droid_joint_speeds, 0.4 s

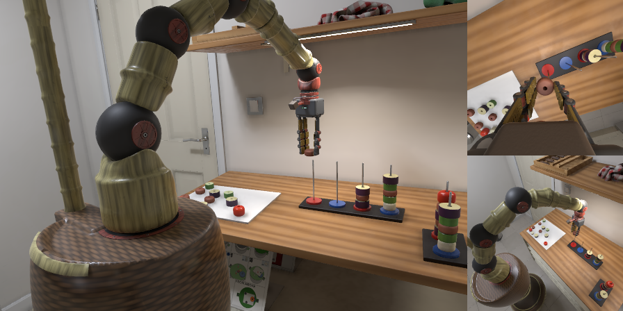R joints 4 30 23 70 1 57 6, 719 -44 215, 0 1 -100, -18 -98 -1, 40. Torso joints 310. Base. Camera -320 -594 482, 73 65 -23, 65 -76 -8

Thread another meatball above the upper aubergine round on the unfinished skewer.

[0.33, 0.19, -0.09, -0.22, 0.00, 0.12, -0.33, 0.70, 0.000, 0.000, 0.000, 0.000]
